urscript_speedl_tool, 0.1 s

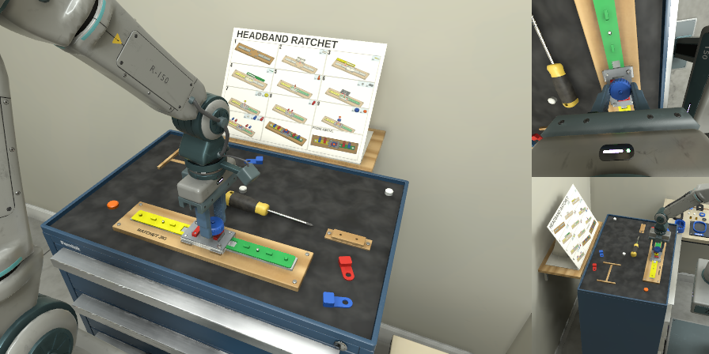R -99 479 539, 0 100 0, -46 0 -89, 36. Base. Camera 538, 0 57 82, 100 0 0

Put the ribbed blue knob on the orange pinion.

speedl(in_tool([-0.043, 0.001, 0.007, 0.00, 0.00, 0.00]), a=5)
rq_move(194)
set_base([0.000, 0.000, 0.00])
